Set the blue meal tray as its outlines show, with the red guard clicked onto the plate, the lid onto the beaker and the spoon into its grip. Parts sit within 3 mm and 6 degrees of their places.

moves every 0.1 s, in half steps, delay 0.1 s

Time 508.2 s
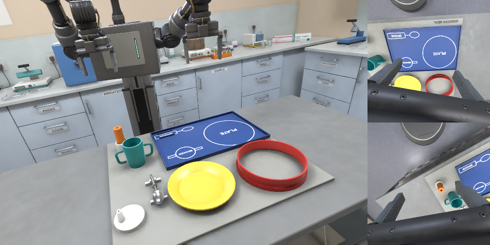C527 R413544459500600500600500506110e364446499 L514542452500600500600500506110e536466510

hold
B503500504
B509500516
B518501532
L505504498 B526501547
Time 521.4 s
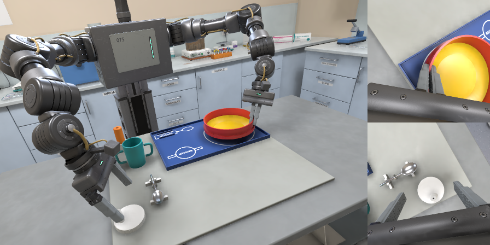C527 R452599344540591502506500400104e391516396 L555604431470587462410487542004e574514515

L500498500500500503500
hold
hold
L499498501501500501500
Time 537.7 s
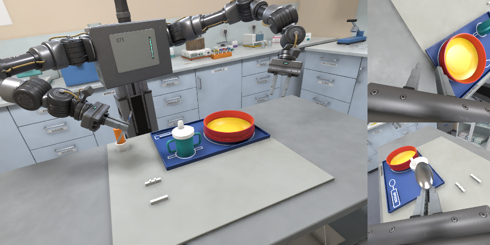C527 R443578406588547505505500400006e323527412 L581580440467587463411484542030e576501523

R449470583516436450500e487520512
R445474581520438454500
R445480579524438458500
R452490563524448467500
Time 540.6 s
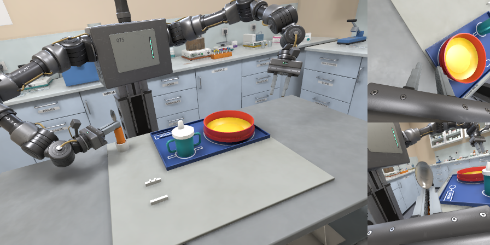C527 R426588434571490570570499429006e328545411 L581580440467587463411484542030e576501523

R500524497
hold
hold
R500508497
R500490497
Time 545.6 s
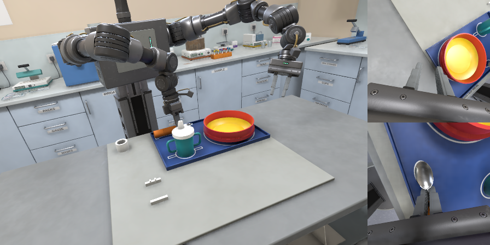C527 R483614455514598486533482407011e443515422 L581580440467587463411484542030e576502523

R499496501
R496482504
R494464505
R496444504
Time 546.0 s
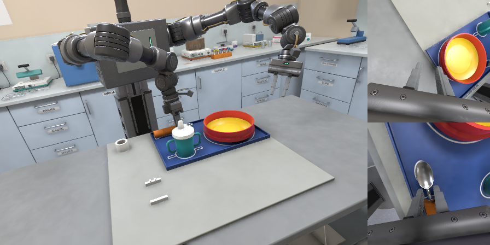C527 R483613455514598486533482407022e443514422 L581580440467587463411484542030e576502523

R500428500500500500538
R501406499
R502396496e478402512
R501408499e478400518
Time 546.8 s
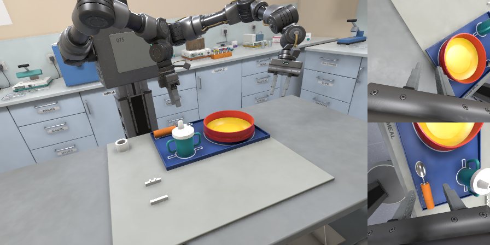C527 R483584455514598485533481407060e437488425 L581580440467587463411484542030e576502523

hold
hold
hold
hold
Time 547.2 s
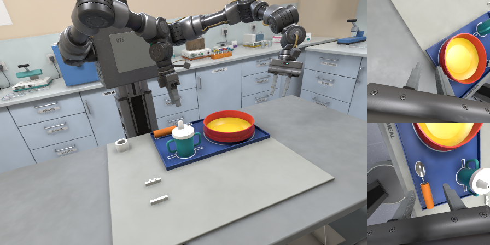C527 R483584455514598485533481407060e437488425 L581580440467587463411484542030e576502523

hold
hold
hold
hold
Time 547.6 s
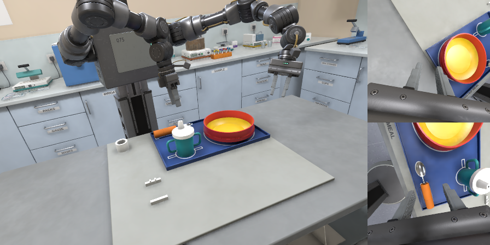C527 R483584455514598485533481407060e437488425 L581580440467587463411484542030e576502523

hold
R500500500
hold
hold
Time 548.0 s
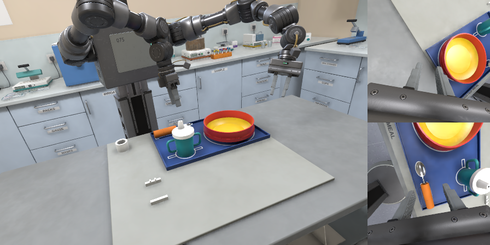C527 R483584455514598485533481407060e437488425 L581580440467587463411484542030e576502523

done
